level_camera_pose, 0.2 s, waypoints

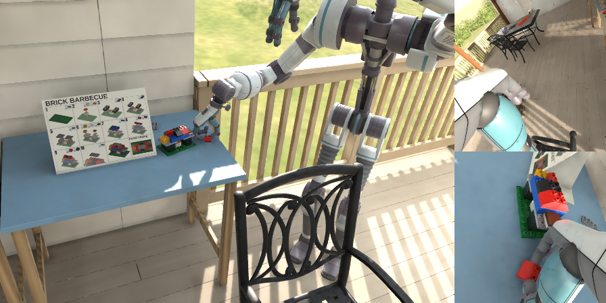R -27 1017 1623, 21 98 2, -97 21 -15, 15, tips 24 33 134, 26 82 136, 9 55 93. L 179 325 1099, 0 100 0, 54 0 84, 119, tips 21 14 152, 30 -130 154, 6 -130 154. Base. Camera 1803, 4 56 83, 100 -7 0
R493754656521598502403521485015t500500500i500500500m500500500 L545581525500600500554500584119t500500500i500500500m500500500 B500500500

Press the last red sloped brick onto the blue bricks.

Rt500500499i500498498m500499498
